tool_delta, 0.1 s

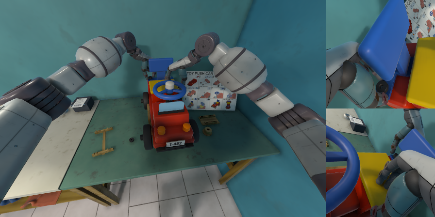R 71 316 568, -2 100 1, -81 -3 58, 51, tips 21 22 153, 34 94 155, 9 94 154. L -92 330 724, 6 100 -4, -65 1 -76, 17, tips 18 -33 153, 26 -85 155, 9 -56 88. Base. Head -9 41. Camera 1415, 0 66 75, 100 0 0

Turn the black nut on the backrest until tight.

R499500511503500500501t500500500i499500500m500502501 L499499502500500500483t504488497i498513497m500500499 B500500500 E499500
